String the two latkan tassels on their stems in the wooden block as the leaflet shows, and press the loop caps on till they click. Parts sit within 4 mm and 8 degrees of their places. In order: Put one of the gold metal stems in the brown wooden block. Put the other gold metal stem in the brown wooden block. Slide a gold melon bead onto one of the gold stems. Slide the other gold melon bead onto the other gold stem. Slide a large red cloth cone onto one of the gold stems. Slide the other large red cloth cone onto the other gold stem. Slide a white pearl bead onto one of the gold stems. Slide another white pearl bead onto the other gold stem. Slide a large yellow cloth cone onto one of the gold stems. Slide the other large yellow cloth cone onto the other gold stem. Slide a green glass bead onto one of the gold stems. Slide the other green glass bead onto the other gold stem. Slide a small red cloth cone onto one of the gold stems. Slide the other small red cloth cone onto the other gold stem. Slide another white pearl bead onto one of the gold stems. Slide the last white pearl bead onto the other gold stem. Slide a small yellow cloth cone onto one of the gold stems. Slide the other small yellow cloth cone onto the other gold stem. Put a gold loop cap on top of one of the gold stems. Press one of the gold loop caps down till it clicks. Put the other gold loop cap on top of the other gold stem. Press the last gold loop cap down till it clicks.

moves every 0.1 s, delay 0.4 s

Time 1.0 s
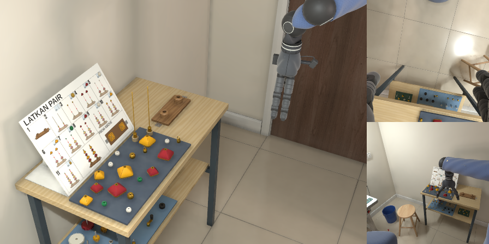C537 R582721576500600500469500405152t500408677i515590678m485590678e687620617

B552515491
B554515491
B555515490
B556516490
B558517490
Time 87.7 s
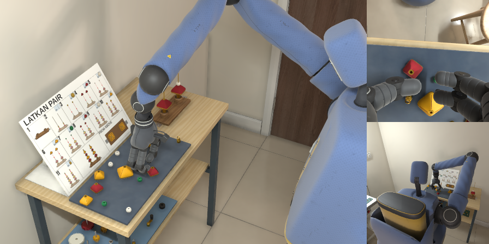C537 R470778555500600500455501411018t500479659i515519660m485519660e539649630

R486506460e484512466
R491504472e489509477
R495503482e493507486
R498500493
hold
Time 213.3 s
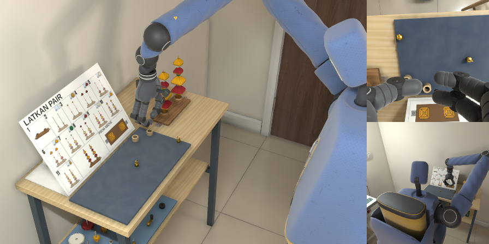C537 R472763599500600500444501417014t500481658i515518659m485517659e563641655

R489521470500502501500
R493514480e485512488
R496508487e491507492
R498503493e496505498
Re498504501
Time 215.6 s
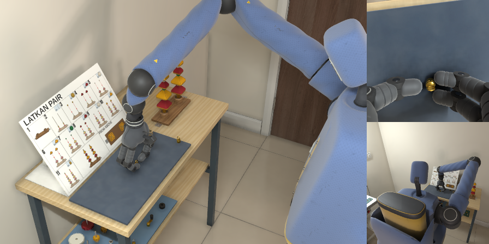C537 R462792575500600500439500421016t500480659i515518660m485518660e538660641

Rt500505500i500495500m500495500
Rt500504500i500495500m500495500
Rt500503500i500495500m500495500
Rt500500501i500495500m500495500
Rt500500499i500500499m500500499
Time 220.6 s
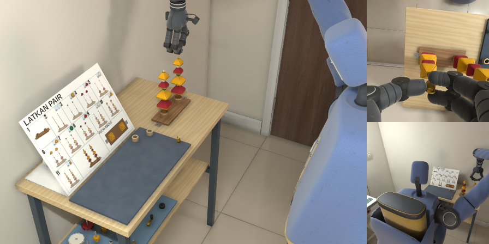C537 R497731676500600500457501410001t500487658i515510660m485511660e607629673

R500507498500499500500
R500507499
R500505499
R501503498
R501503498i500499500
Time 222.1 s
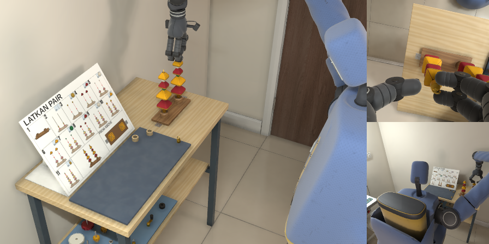C537 R498739676503600503467503406019t500479658i515521660m485520660e606632674

R500493498
R500486498499500501500e502496497
R499478493498500502500
R497476486498500502500
R493483476
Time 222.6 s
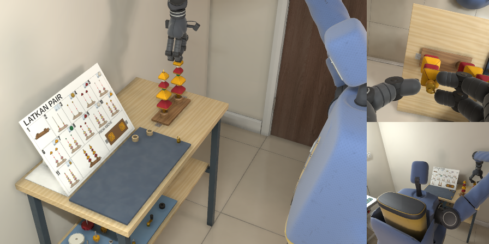C537 R498739676503600502467503406021t500478658i515521660m485521660e606632674

R490495471
R492504476
R496508486
R500508494e498504503
R501506498
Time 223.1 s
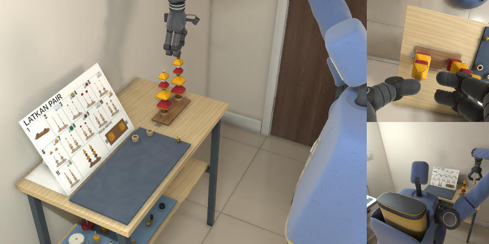C537 R496730669500600500467500406020t500478658i515521660m485521660e607628672

R501505499
R500507498
R500509499
R501510499
R501509499t500499502
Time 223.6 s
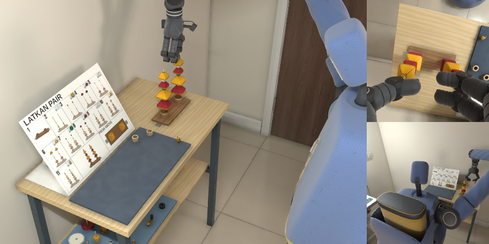C537 R494734665500600501467501406020t500478658i515521660m485521660e604629671

R501509499
Rt500498503
hold
R501508500t500498503
R502504500t500498504
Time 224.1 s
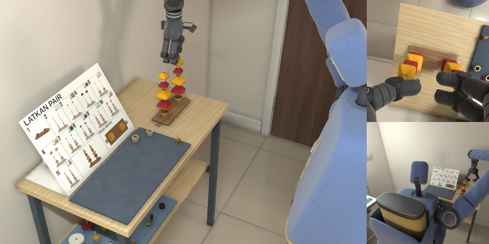C537 R494734664501600503467503406019t500479657i515521660m485521660e603629671

R502498500
R502490501
R503484504
R507485515t500501499e511498503
R511493525t500501498e511502506
R510503525t500501498e508507509
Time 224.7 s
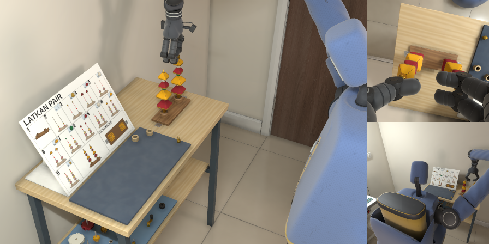C537 R494734665501600502467503406021t500477659i515521660m485521660e603629670

R506510518e504509509
R503516508e500509509
R501518501e498511509
R501516498e497510507
R501512498
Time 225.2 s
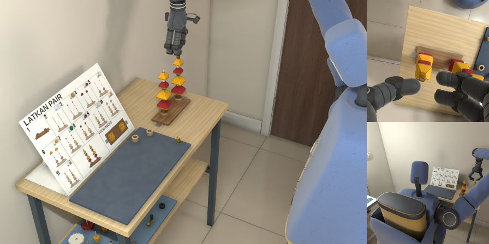C537 R497730674500600500467500406021t500478659i515521660m485521660e608629673

hold
R500500499
Rt500504500i500496501m500496500
Rt500505500m500495500
Ri500495500m500495500
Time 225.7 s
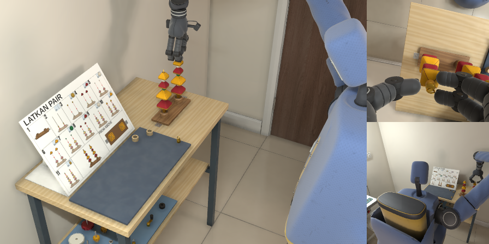C537 R498739676501600500467500406021t500478659i515521660m485521660e608633676

Rt500504500i500495500m500495500
Rt500503500i500495500m500495500
Rt500503500i500495500m500495500
Rt500504500i500495500m500495500
Rt500504500i500495500m500495500
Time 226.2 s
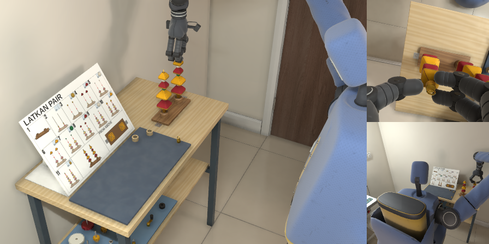C537 R498740676500600500467500406012t500482659i515517660m485517660e608633676

Rt500500499i500499499m500500499
Rt500501498i500499498m500499498
hold
Rt500503498i500497499m500498499
hold
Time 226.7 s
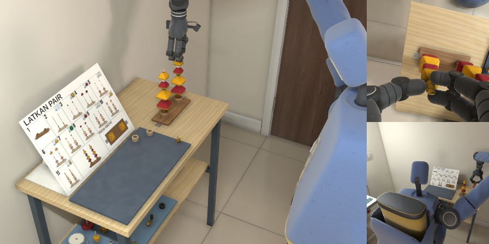C537 R498740676500600500467500406002t500486659i515511661m485510661e608633676

Rt500502499
Ri500498499
hold
hold
R501497498
R501496498
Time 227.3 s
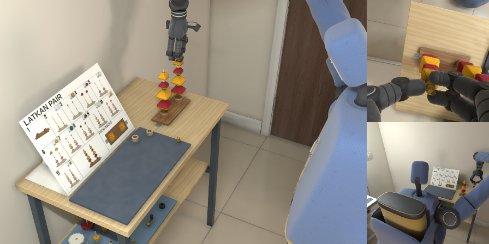C537 R498740676500600500467500406001t500486658i515510660m485510659e608633676

R500495499
R500495499
hold
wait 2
R500499499500499500500
R500501499500498500500
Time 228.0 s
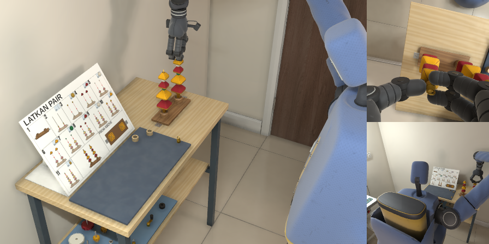C537 R498739676500600500467500406001t500486658i515510660m485510659e608632676

R501501498500498500500
R501501498500498501500
Rt500500499i500501500m500501500
Rt500495500i500506500m500506500
Rt500492501i500510500m500510500
Rt500493501i500509500m500509501
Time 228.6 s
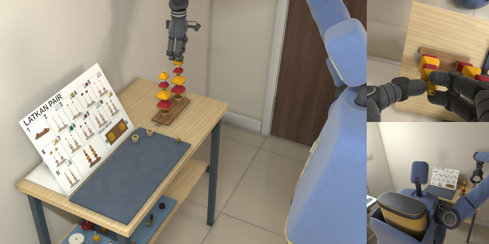C537 R498739676500600500469500405001t500486658i515510660m485510659e608633676

Ri500507500m500507500
Ri500505500m500505500
Ri500501500m500501500
Ri500499500
Rm500498500
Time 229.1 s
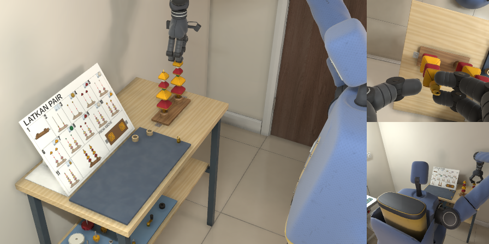C537 R498740676500600500470500405018t500479659i515520660m485519660e608633676

hold
hold
hold
R500493498
R500485498
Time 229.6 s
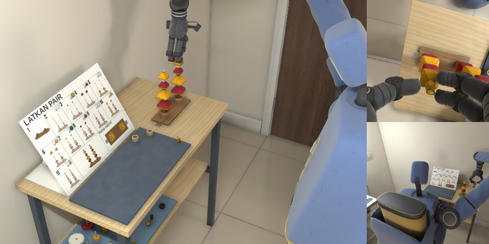C537 R498740676500600500470500405020t500478659i515521660m485521660e608633676

R501473496
R504465493e502485488
R514471484500503499500t500502499i500499500m500499500e510487492
R521485475500507499500t500502500i500498500m500498500e516495501
R516509466500512500500t500501499m500499500e508506508
R506527461500516500500t500501500m500499500
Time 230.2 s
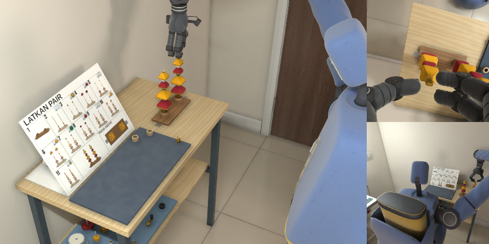C537 R498732676499600500470499405020t500478659i515521660m485520660e609631675

R498537458500517499500m500499500
R496537457499517499500t500499500m500501500
R498536457499517500500t500500501m500500501e481518508
R499536457499517501500t500501500e480518507
R498537457499517501500t500501500m500499500e477519505
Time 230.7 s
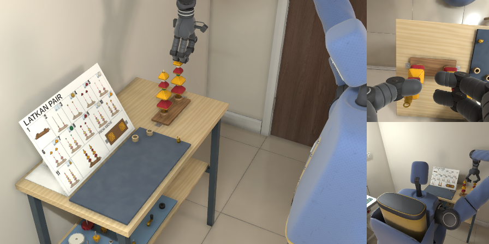C537 R504734660500600501452500412017t500480658i515519660m485519660e614629675

R497537457499517501500e474520504
R498537458499518500500e472521502
R498536458499517500500e471521501
R498537457499517501500e469522499
R497536458499517501500e468521497
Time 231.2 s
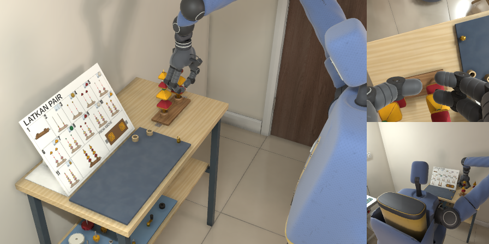C537 R502755638500600501427501432016t500480659i515519660m485519660e602637677

R498532463499515501500
R499528468499513500500
R499519477499509500500
R499511485500506501500
R501504492
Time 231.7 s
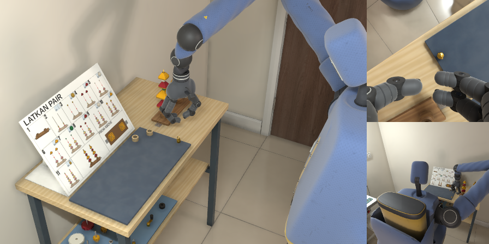C537 R500775617500600500409500458016t500480659i515519660m485518660e585646676

R501500497
hold
hold
R500504499
R500510499
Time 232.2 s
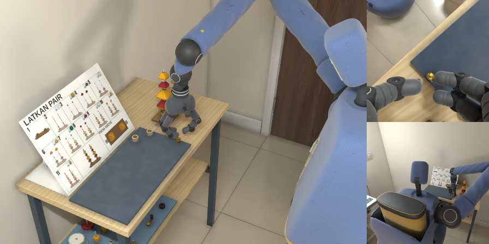C537 R500783608500600500405500469016t500480659i515519660m485518660e576652674

R500518499e492511501
R500521499e491513501
R500517498500500500500e493512502
R501511498e496509502
R501504499
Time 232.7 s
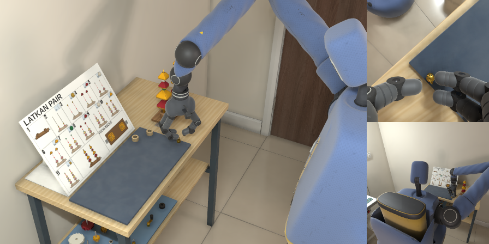C537 R500786608500600500405500469016t500480659i515519660m485518660e575654674

hold
Rt500504500i500496500m500496500
Ri500495500m500495500
Rt500504500
Rt500503500i500495500m500495500
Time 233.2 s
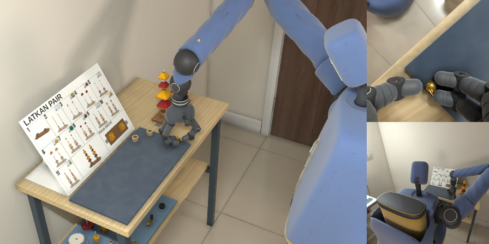C537 R500793608500600500405500469016t500480658i515519660m485518660e572658674

Rt500503500i500495500m500495500
Rt500503500i500495500
R500500499t500499500i500501500m500495500
Rt500500499i500500499m500500499
Rt500501499i500499499m500499499
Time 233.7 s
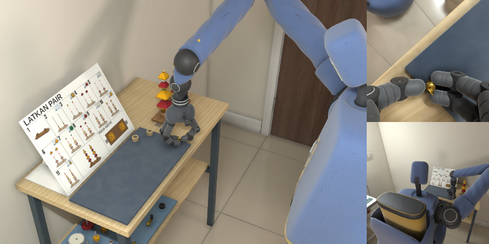C537 R500793608500600500405500469006t500485658i515514660m485513660e572658674

hold
hold
Rt500502500
hold
hold
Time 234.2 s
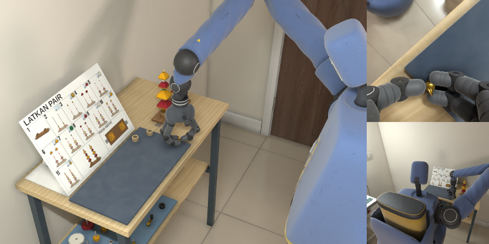C537 R500793608500600500405500469003t500485658i515511659m485510659e572658674

R500495499i500498500
R500489499500499500500
R500481499500495500500
R501474500500491500500
R499467502500487500500e513480497
R497464504500484500500
R496465507500482500500
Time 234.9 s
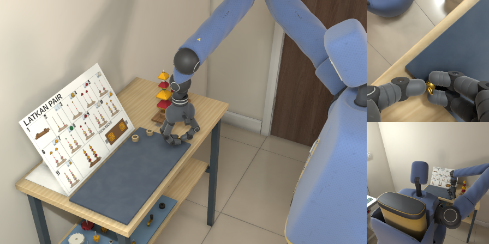C537 R500791608500600500405500469002t500486658i515511660m485510660e573657674

R496468510500481500500
R495471512501481500500e512483496
R494473513501481500500e510483494
R494474512501482499500e510485495
R494474513500482499500e510488496
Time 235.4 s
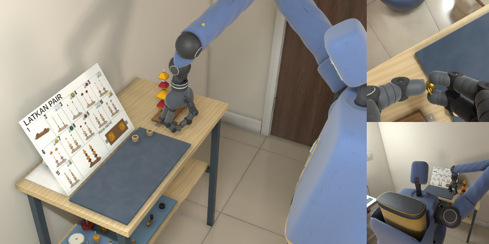C537 R499777610500600500414500449001t500486658i515510660m485510660e580647673

R494474513500482500500e510487496
R494474513501482500500
R495475512501481500500
R494474513501481500500
R495474513500482500500
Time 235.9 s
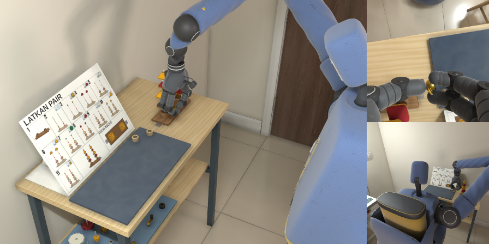C537 R496761618500600500439500421001t500486658i515510660m485510660e586638670

R494474513500482500500e508487492
R494475513501482500500e506486490
R494475513501482500500e505486490
R494477514501482500500e504489492
R494480516501481500500e503491492
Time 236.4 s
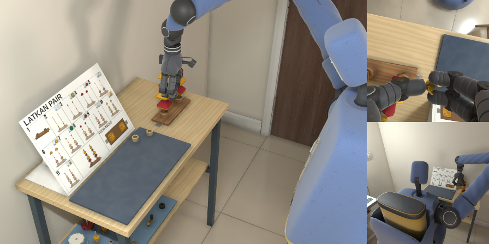C537 R493749625500600500466500406001t500486658i515510660m485510660e592631667

R493482516501482500500
R492484517501482500500e499499498
R492487518500481500500e496506504
R492492520500482500500e496505503
R492495519501484500500
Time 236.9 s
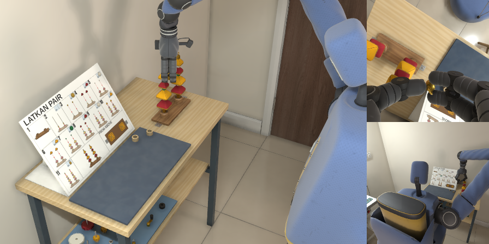C537 R489736634500600500503500400001t500486658i515510660m485510660e595624662

R493496516501486500500
R495498511501490500500
R497499506501494501500
R499499503
hold
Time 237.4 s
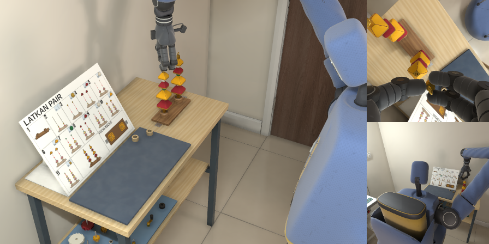C537 R485731644500600499536499407001t500486658i515510660m485510660e594624661

R500498499500500500500
R500499498
hold
R501504500502499500500
R501508502503498500500
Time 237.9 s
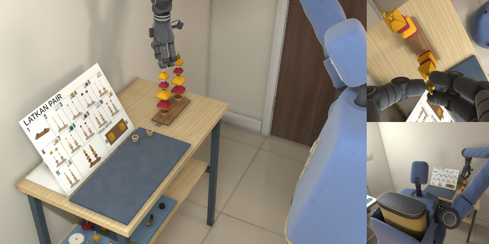C537 R483731648500600500545500411001t500486658i515510660m485510660e594623661

R500511502
R500511500
R501509499
R501507499
R501506499
